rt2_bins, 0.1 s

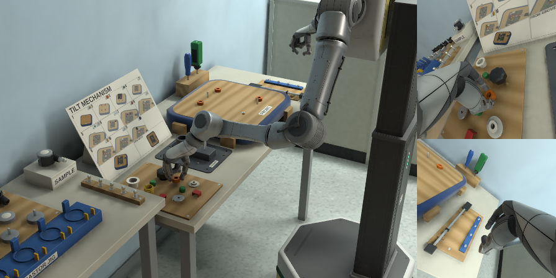R 424 -432 171, 0 0 -100, 100 1 0, 7, tips 17 34 123, 18 68 124, 7 47 80, -11 43 71. L 489 544 29, 0 0 -100, -76 -65 0, 11, tips 15 -31 134, 16 -70 135, 7 -47 75, -11 -43 66. Base. Camera -458 1999 1116, 43 -77 -48, -87 -49 0

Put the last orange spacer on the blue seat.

0 128 128 128 128 128 128 237 128 128 128 128 128 128 128 128 128 128 128 128 128 126 137 128 128 127 255 128 128 128 128 128 128 128 128 127 128 128 127 128 128 128
